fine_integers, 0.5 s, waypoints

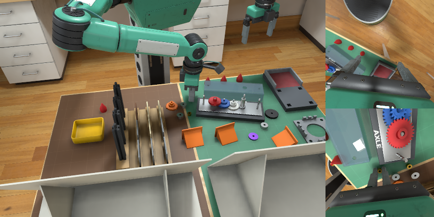R 500 -94 14, 0 0 -100, 82 -58 0, 13. L 451 218 153, 0 0 -100, 0 100 0, 110. Camera 1158 -494 673, -67 29 -68, 43 90 -5
50041,-9414,1357,27886,14424,-53,1310,45098,21779,15307,15,-31386,9,11000

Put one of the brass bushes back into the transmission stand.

50308,-9319,3157,27837,14429,-64,0,45083,21742,15323,15,-31386,2,11000
